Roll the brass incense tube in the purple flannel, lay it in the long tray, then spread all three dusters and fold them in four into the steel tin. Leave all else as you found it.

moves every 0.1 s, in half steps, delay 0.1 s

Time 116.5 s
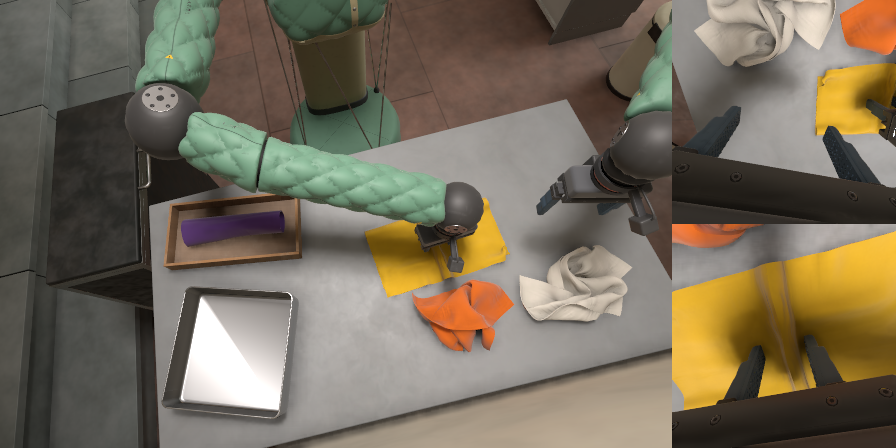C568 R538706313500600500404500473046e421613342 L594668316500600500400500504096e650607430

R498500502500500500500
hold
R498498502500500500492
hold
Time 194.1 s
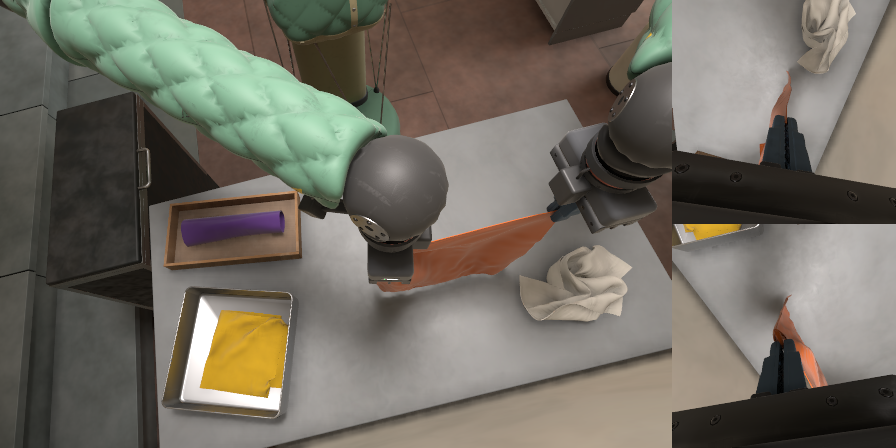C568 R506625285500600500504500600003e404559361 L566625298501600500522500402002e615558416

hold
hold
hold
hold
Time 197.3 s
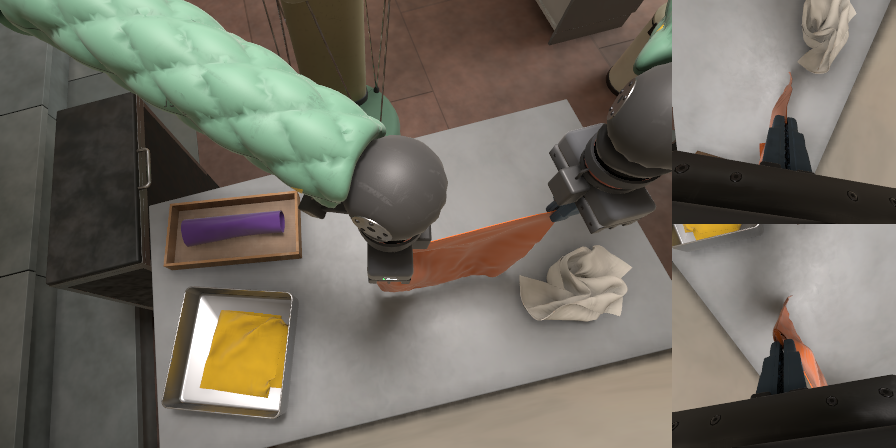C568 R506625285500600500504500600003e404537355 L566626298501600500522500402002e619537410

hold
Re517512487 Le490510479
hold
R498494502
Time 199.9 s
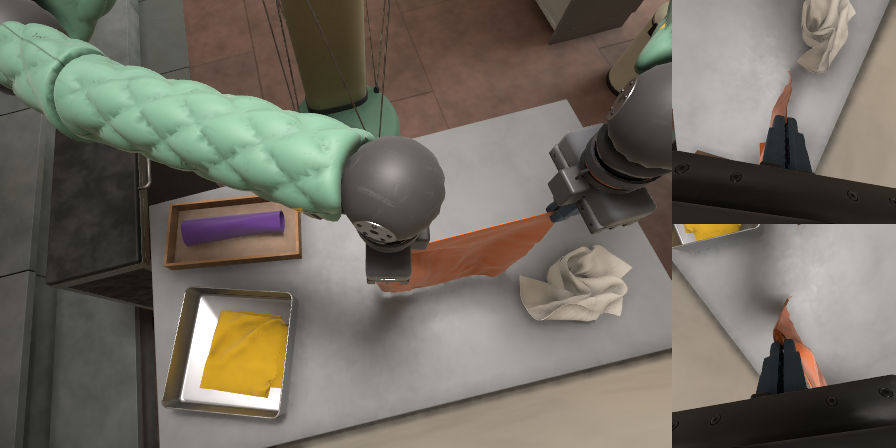C568 R505626284500600500504500600003e394574345 L565625298501600500522500402002e619534410

R459528481498500500500e490526500 L461530483e474554451
R465542492496498499500e488530499 L465540492498500500500e474542459
R480550518492494498500e481534502 L480548514492500498500
R493550541490492498500e479532503 L495552540488500497500
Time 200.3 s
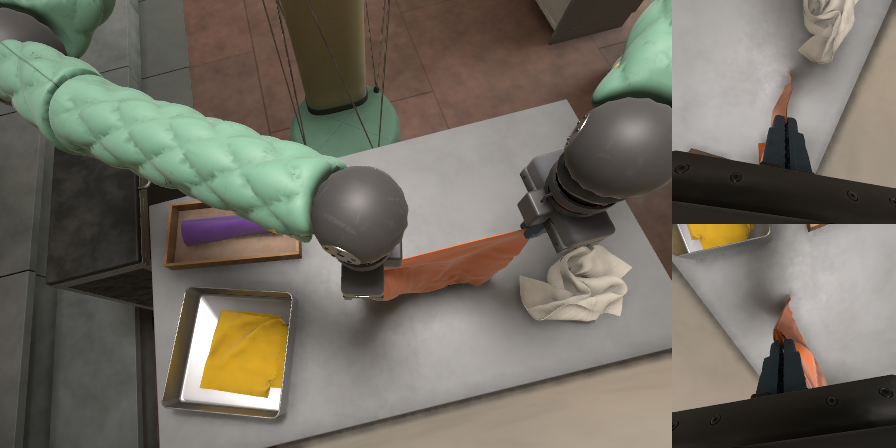C568 R498633281500600499503501600003e388579345 L558633295501600499522499402002e616541404

R505542559490492498500 L508544557490502498500
R510532564492496500500 L512534564492502498500
R513530569494496501500 L515528569494500499500e546540523
R513530569496496499500 L515528571496500499500e552548526
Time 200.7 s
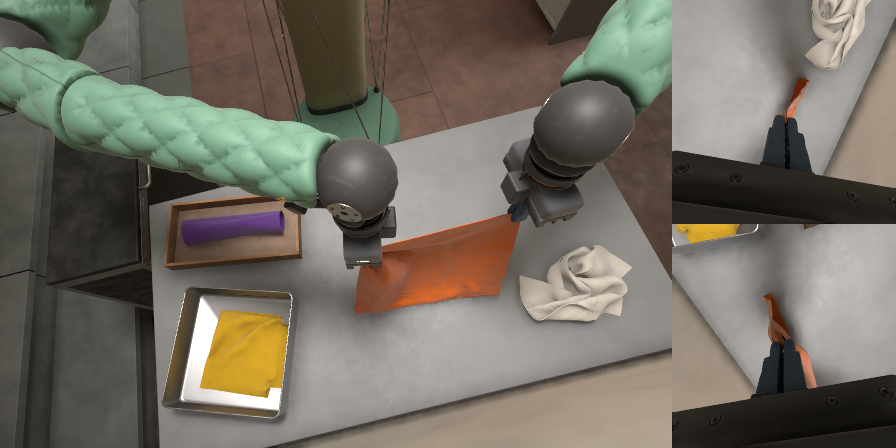C568 R499642293501600492498508600003e382583347 L559642306503600492521492403002e623541409

R512528566496496499500 L514530567496500499500e541534526
R507530567494496499500 L507530567494500499500e530516523
R502530564492496498500 L503530566492500498500e530526521
R500532566492496498500 L502530564492500498500e540548523
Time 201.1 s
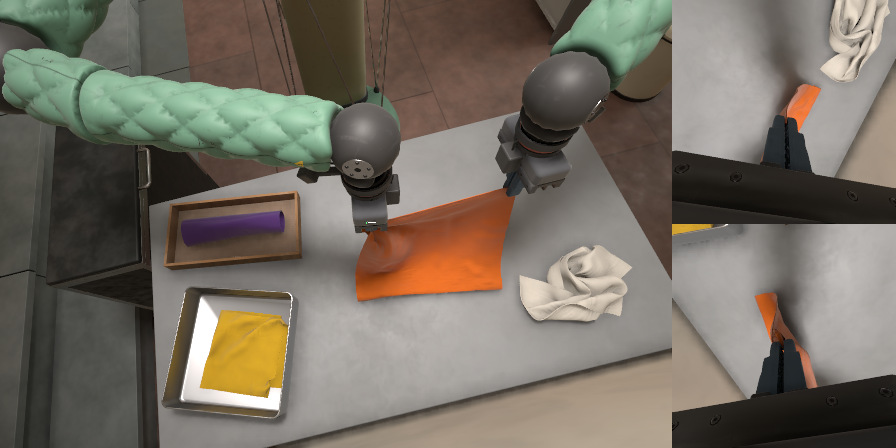C568 R501649307503599488495512599003e378586348 L562649320503599488521487403002e633546418

R500536564492496498500 L502534564492500498500e536546522
R500536562492496498500e495548503 L502536562492500498500
R500534555494498499500e495590505 L500534555494500499500
R496530546494498499500e495628511 L498528547494500499500
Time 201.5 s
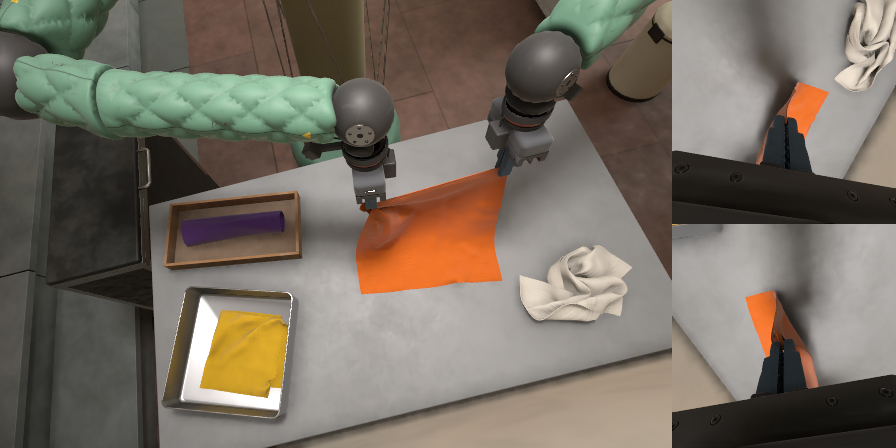C568 R502657320504598482492519598003e375591349 L563657333505598482521481404002e642552425

R495530542494498499500e500640518 L494528544494500499500e521546509
R491536547494498501500e503642525 L495534550494500499500e527562514
R493542556494498501500e501636531 L495540556492500498500
R493544558492498500500e502624535 L495542556492500498500
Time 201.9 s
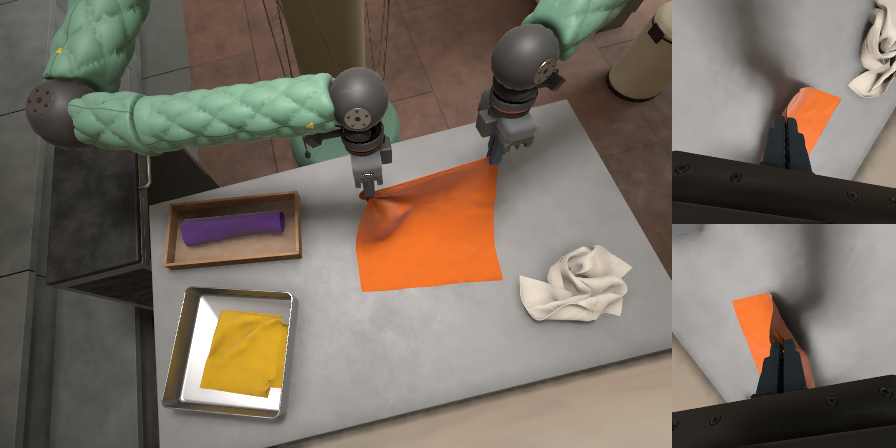C568 R501664329505597478491522597003e374617353 L562664343505597478521477405002e647559430

R493544558490496500500e500604535 L493544556493500496500
R492548556492496498500e498590536 L492546556493500496500e515552507
R490550555492498498500e497584538 L489548557492500498500e521574515
R490546553492498500500e496576538 L492548554492500498500
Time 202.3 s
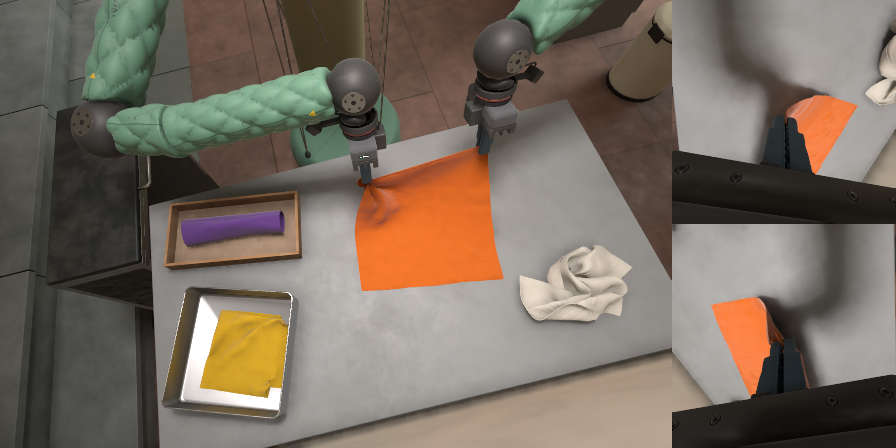C568 R500674341507596472489528595003e373640360 L561674355507596472521471406002e651567433

R489548557492496500500e495572540 L492548556492500498500
R488546553492496500500e491562539 L488544553492500498500
R486546552490498500500e489558541 L486544554490500498500
R486544554490498500500e487554540 L486544554490500498500
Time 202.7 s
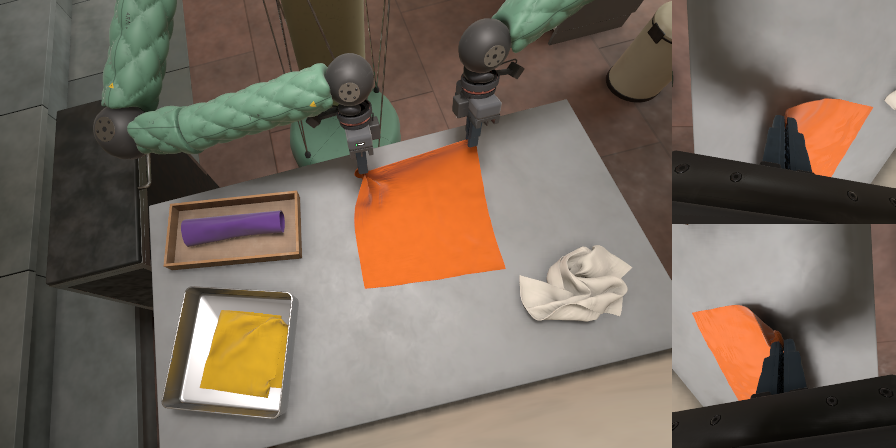C568 R498685352507594467487534593003e371655369 L559685366508594467521466408002e655577437

R485546556490496500500e487560546 L487546557490500498500e511572515
R486544554490496500500e488566555 L487544557490500498500e514584522
R485544556490496500500e488578569 L487544557488500497500
R485540556488496499500e490582580 L488540555486500497500
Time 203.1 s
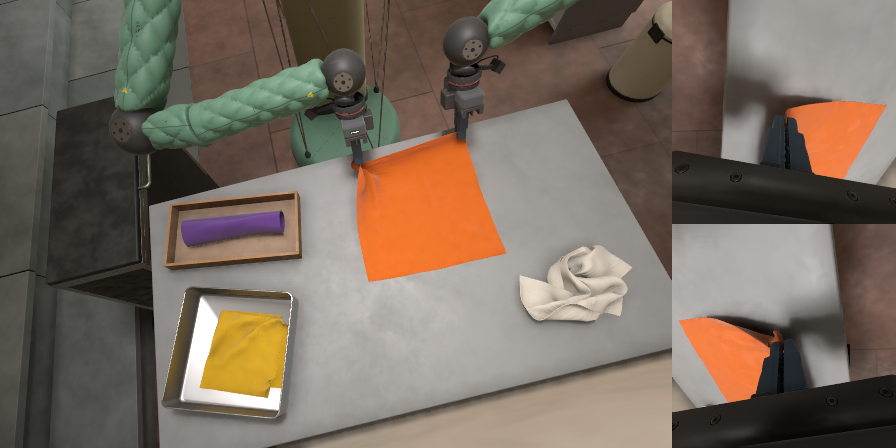C568 R495694364509591460485541590003e368667379 L556694377509591460520459411002e657590440

R485540556486496499500e489582586 L485538556487500495500
R487532550486496499500e491566578 L486530552487500495500
R488526542488496499500e491554568 L488526544488502497500e502556517
R491518533490496500500e493538550 L491520533492500498500e506554526
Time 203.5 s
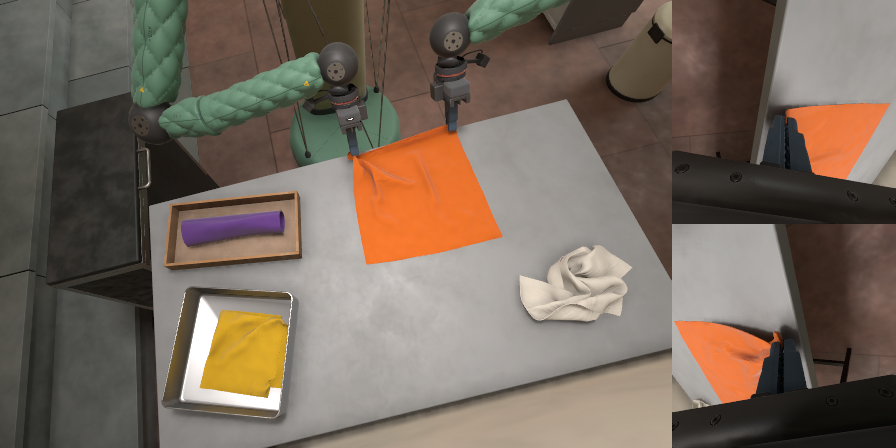C568 R492702375511587452483549585003e365684396 L554702388512587451519450415002e658600442

R495512523492498500500e496526534 L495512523494500499500e504542519
R497506512 L497504512
hold
hold
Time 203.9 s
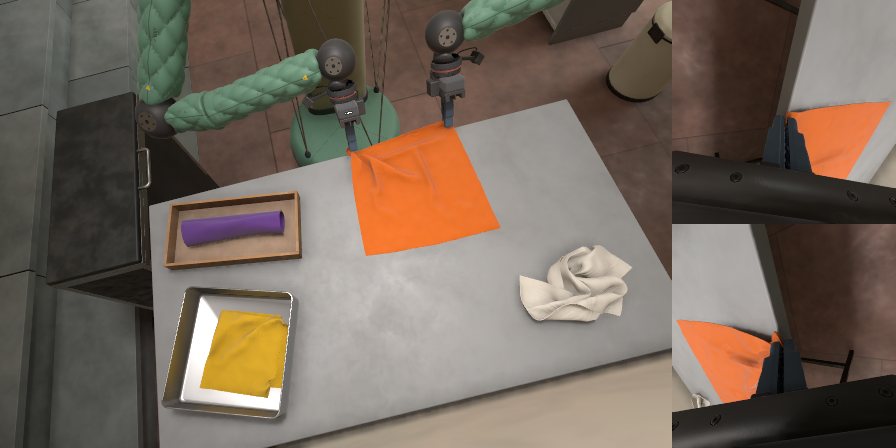C568 R492705378512585448481553583003e364690404 L553705392512585448518447417002e659609446

hold
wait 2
L500498502
R498500502
hold
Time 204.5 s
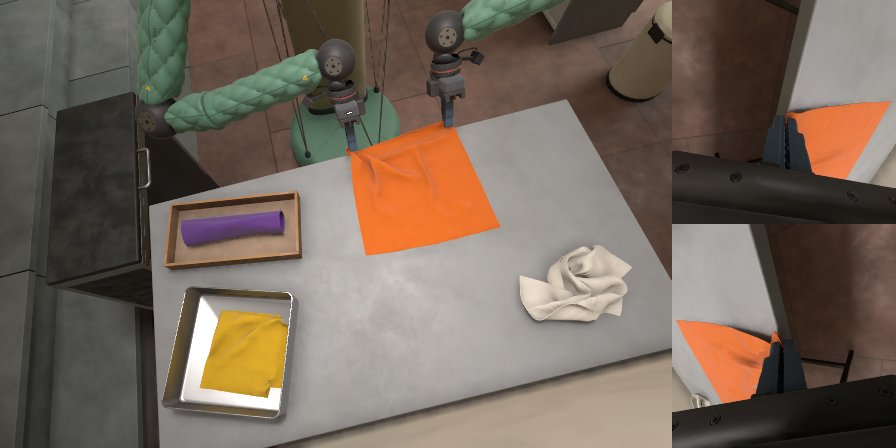C568 R492705378512585448481553583003e364690404 L553705392512585449518447417002e659609446

hold
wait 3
R498498502500500500540 L500498502500500500540
R498498502500500500540 L500498502500500500540
R498498502500500500540 L498498502500500500540
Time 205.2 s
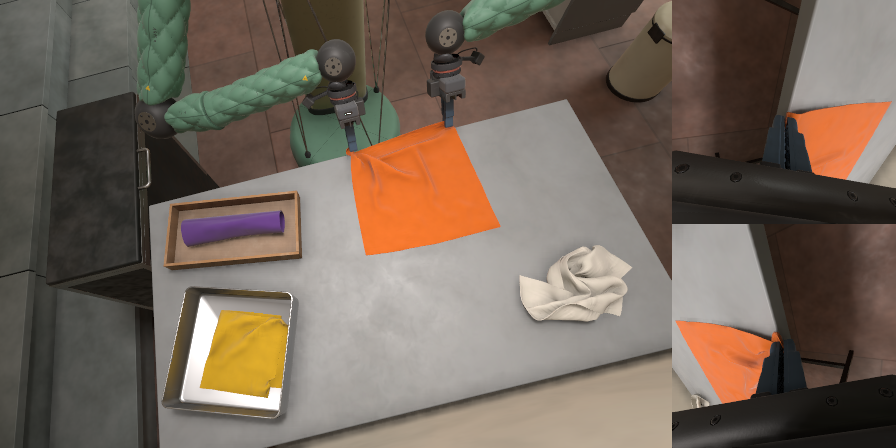C568 R492705378512585448481553583011e364690404 L553705392512585449518447417002e659609447

R498498502500500500530 L498498502498500500538
hold
L498496502
hold
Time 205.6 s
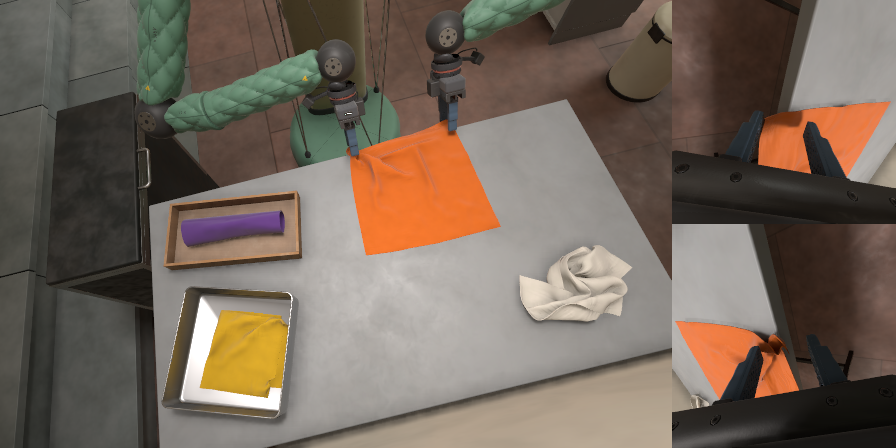C568 R492705378512585448481553583052e364690404 L553705392512585448518447417048e659609447

hold
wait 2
R501492496500500500512e505506503 L498500498
R500490492500500500523e508512510 L497500493
R500496490e507516516 L495502495
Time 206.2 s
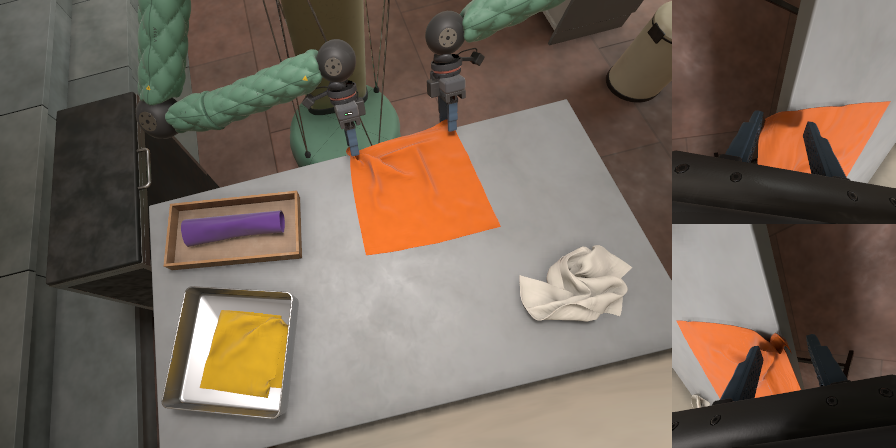C568 R492705378512585449481553583057e364690405 L553705392512585448518447417048e659609447

R499506487e504516519 L495504497
R498514491e503518525 L496506499
R498518500e502520529 L498508502
R498520502e503520531 L500510502
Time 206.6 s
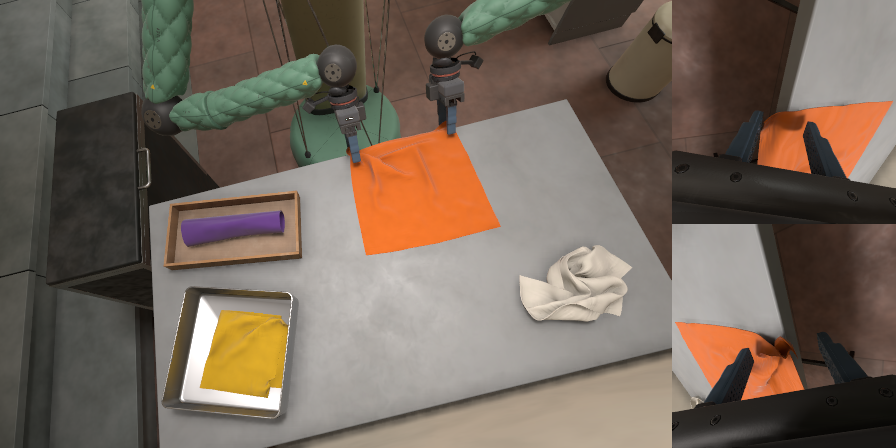C568 R492707376511585449481553583075e365693409 L553707391512585448518447417048e658610445

R498518502e504520530 L498510502
R498516502e504520528 L498508502
R500512502e505518524 L498506502
Re505510513
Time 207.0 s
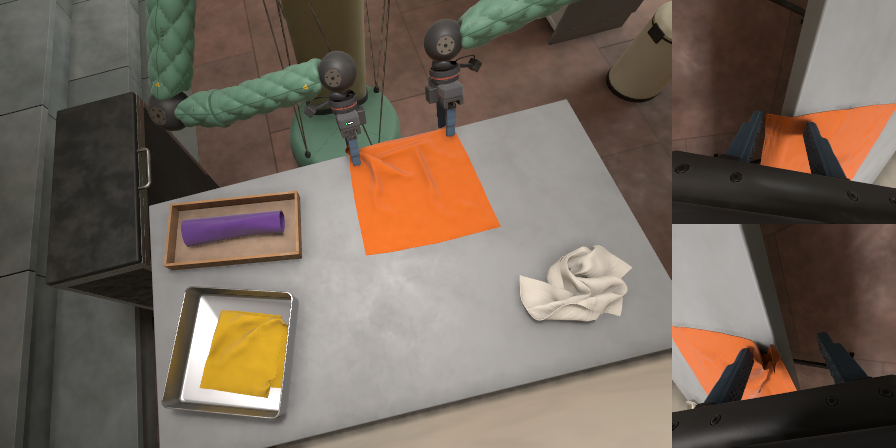C568 R492711376511585449481553583075e366698416 L553709391512585448518447417048e658611445

R498500502
R490500500e498504510
R484500498e493508521
R480500498e492510527
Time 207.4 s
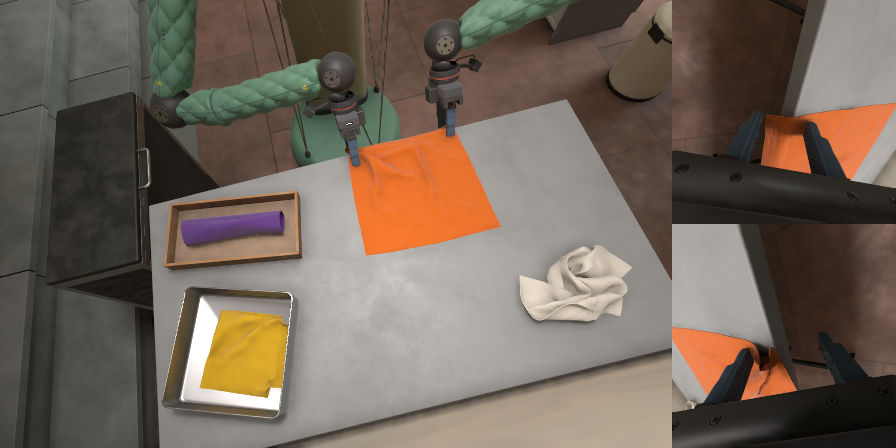C568 R491711376512585448481553583075e366699419 L553709391512584448518446418048e658611445

R478500499e490508524
R478500499e488502516
R480500498
R480500498
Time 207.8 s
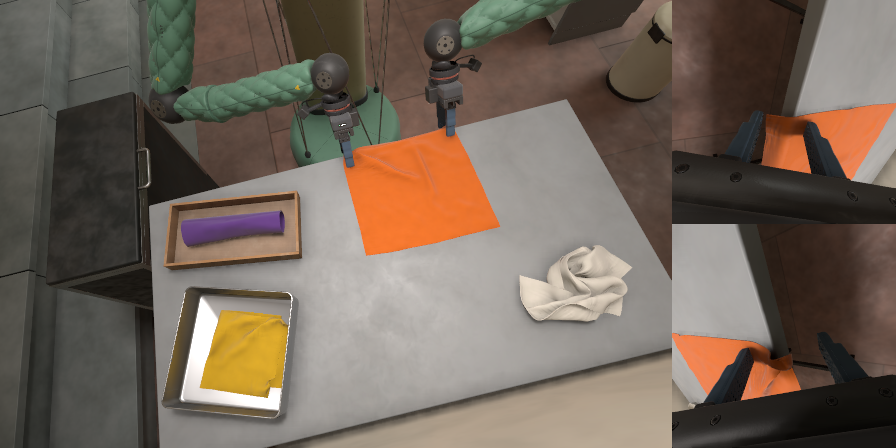C568 R487711375512585448481553583075e363701424 L553709391512584448518446418048e658611445

R480500498
R480500498
R480500498
R485500501
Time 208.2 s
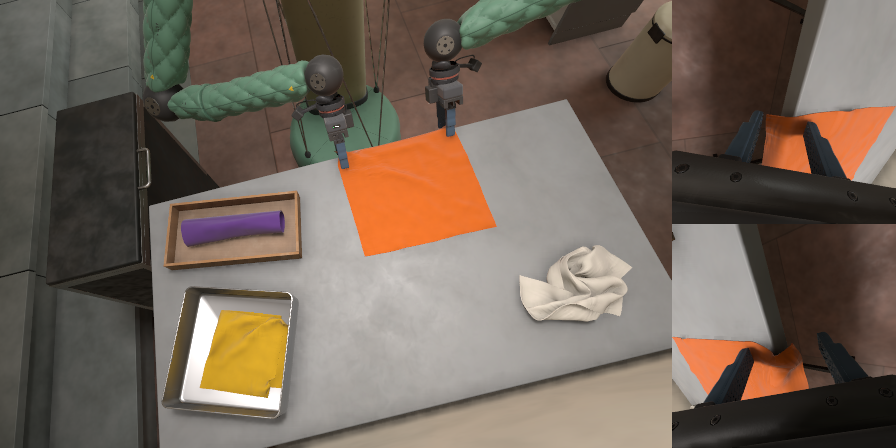C568 R484711374512585448481553583075e359699425 L553709391512584448518446418048e658611445

hold
R498500502
hold
R497498503
R496490507 L497494505
R495480513e500496492 L496488509
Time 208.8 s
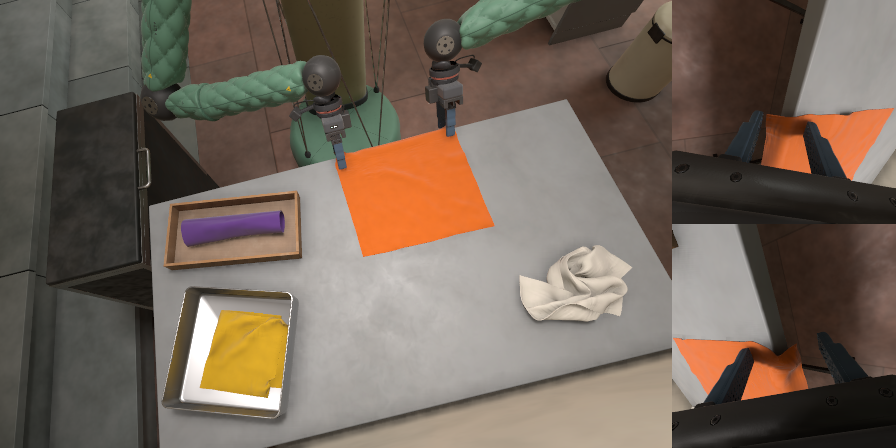C568 R483711374512585448481553583075e358699426 L553709391512584448518446418048e658611445

R493464523e502496490 L495480513
R491454529e504498491 L496474516502500500508
R491446533e508502492 L496476516
R493448531499494504485e508496483 L495480511
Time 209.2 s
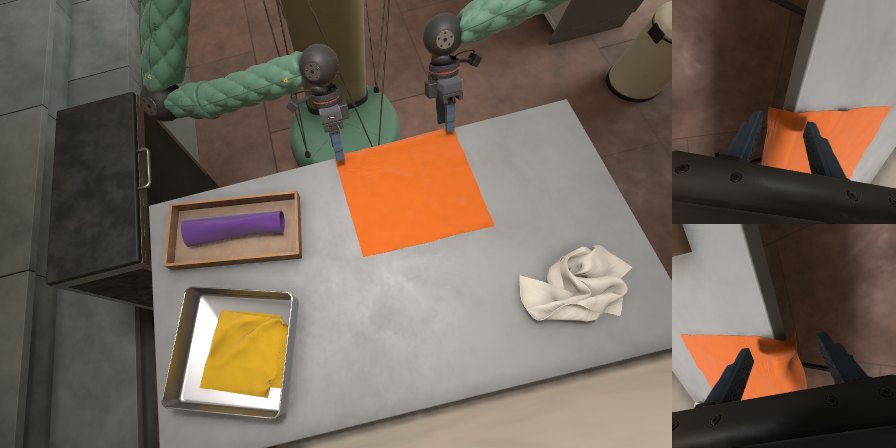C568 R482705378512585448481553583075e358698425 L552706393512585448518447417048e658610446

R496468520495462521500e493470449 L496488507
R499486506490430543500e478440415
R496498499488412555500e473424402
R498498500488408555500
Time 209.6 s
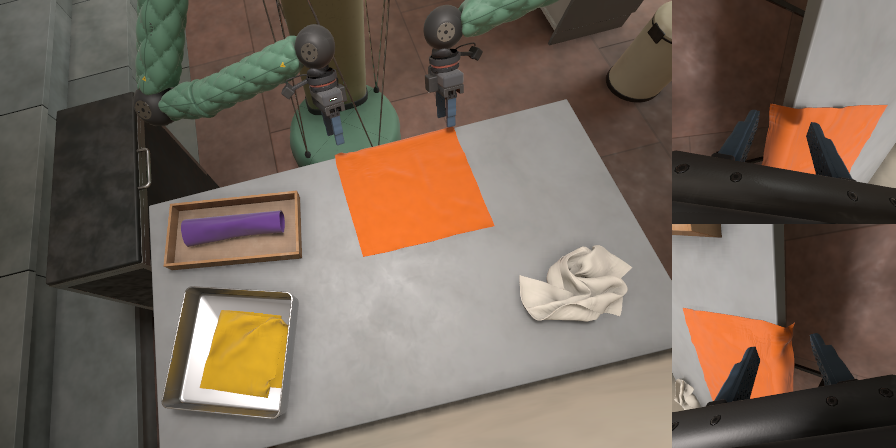C568 R481698382512585448453551572060e356693415 L552704395512585449518447417056e659609447

R498498502489406557500e481420410
R498498502489408557500
R498498502488408555500e493420421
R498498502488410555500 L498498502
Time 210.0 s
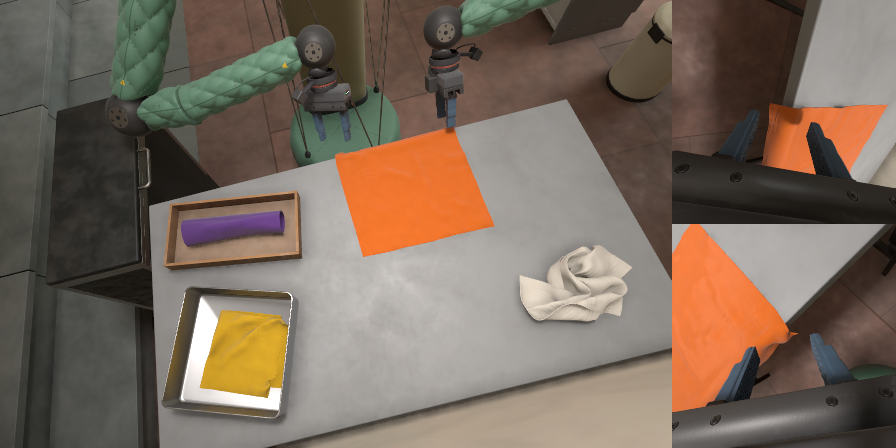C568 R481698382511585448405524518060e353676397 L552704394512585449518447417056e659609447

R498498502490410555500e502422429
R500498502489408557500
R498498502490410555500e508420436
R498498502488410555500
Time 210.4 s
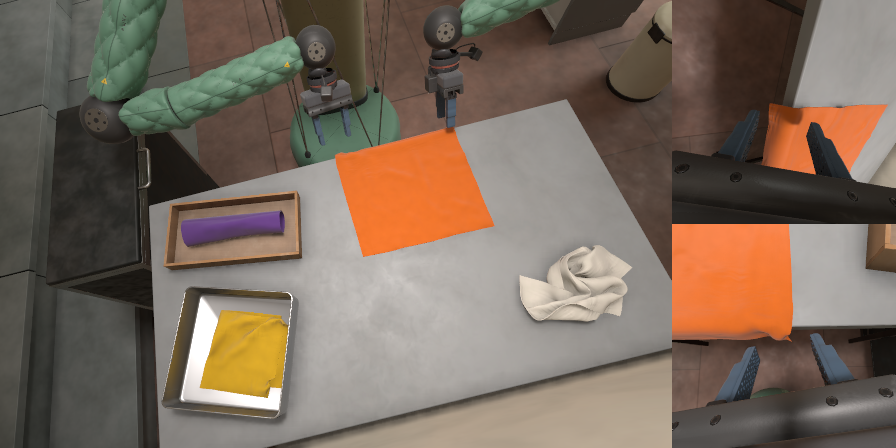C568 R481698382511585448413483454060e353661382 L552704394512585449518447417056e659609447

R498496502488410555500e516418440
R500498502490410555500
R500496502490410555500
R500498502490414551500e525422452
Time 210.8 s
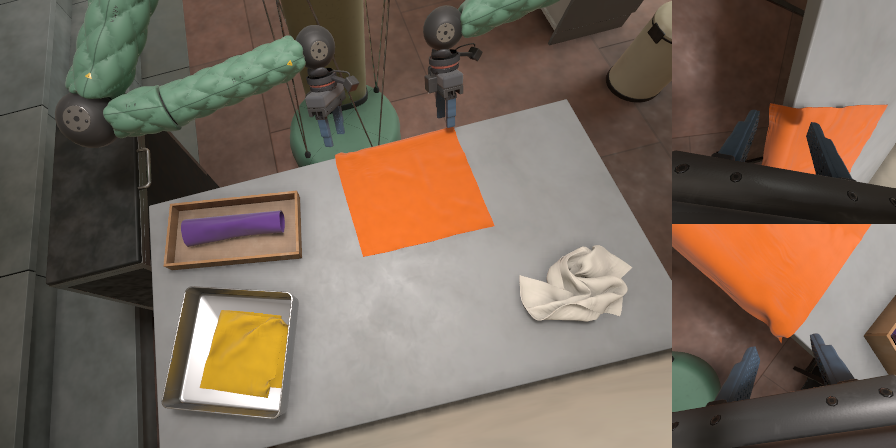C568 R481698382512585448471453417060e357644370 L552704394512585449518447417056e659609447

R497498503492444533500
R498498502497480514500
hold
hold
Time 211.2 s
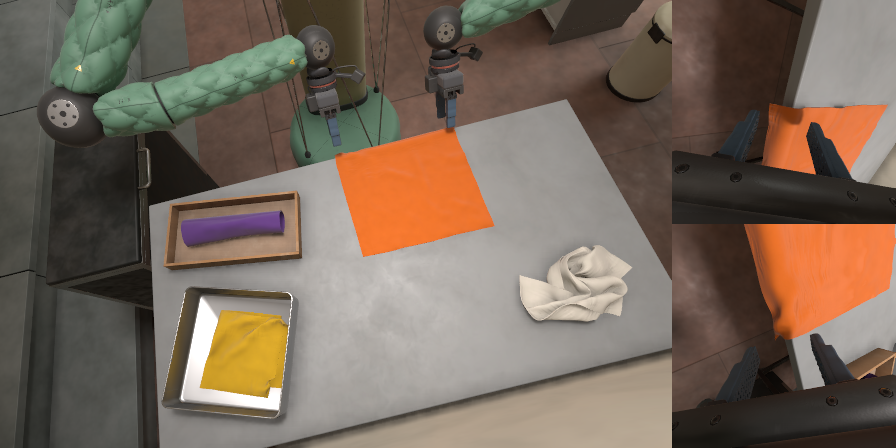C568 R481698382512585448519447417060e360634363 L552704394512585449518447417056e659609447

Re501492496
Re508470483
Re519448471
Re526434465
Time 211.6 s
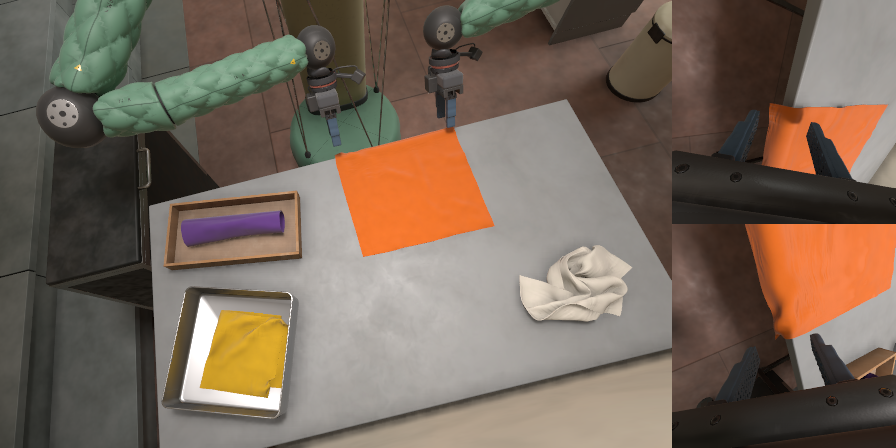C568 R481698382511585448519447417060e361632362 L552704395512585449518447417056e659609447

Re532434466
Re534434469
Re534430469
Re535430471
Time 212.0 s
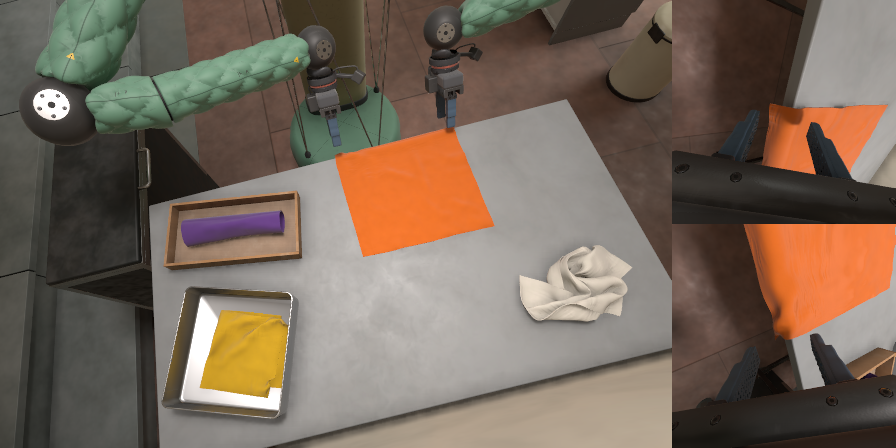C568 R481698382511585448519447417060e368618355 L552704394512585449518447417056e659609447

Re539428472
Re547426474
Re548426476
Re550426479
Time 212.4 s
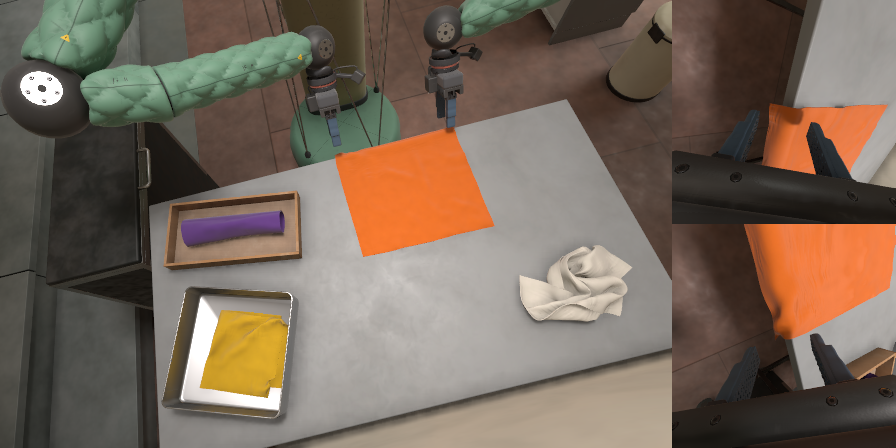C568 R481698382512585448519447417060e377604349 L552704394512585449518447417056e659609447

Re555428482
Re555426484
Re560426487
Re564426490
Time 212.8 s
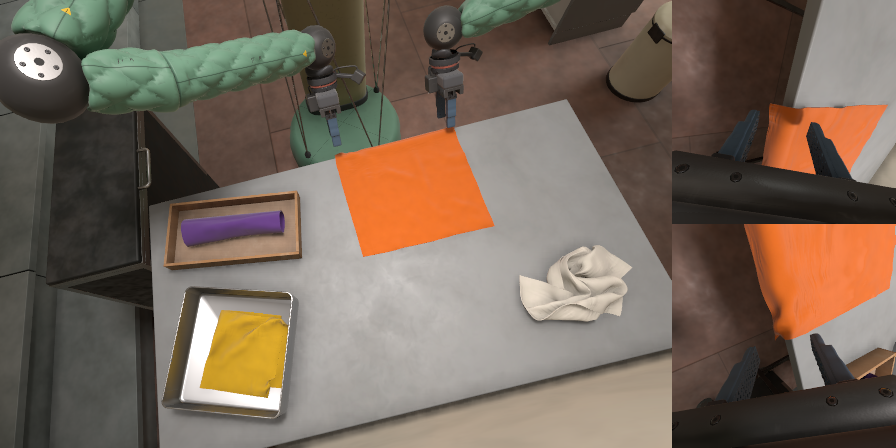C568 R481698382512585448519447417060e389589345 L552704394512585449518447417056e659609447

Re567426493
Re572432498
Re572430500
Re575436505
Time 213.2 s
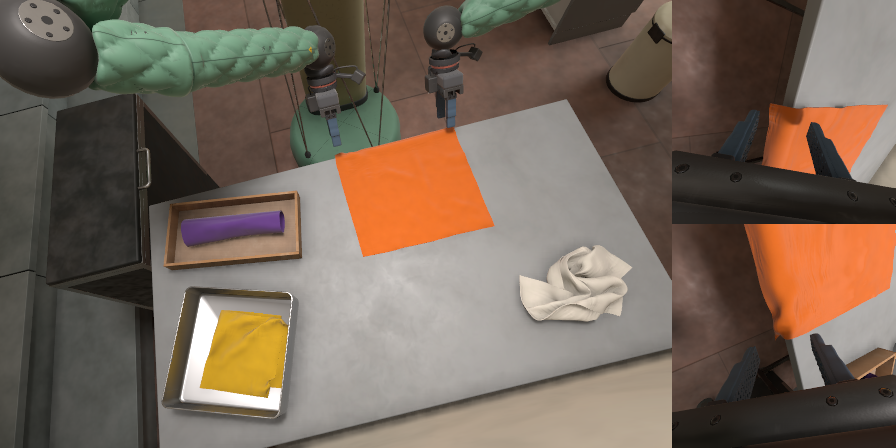C568 R481698382512585448519447417060e403574343 L552704394512585449518447417056e659609447

Re574434507
Re550454505
hold
hold
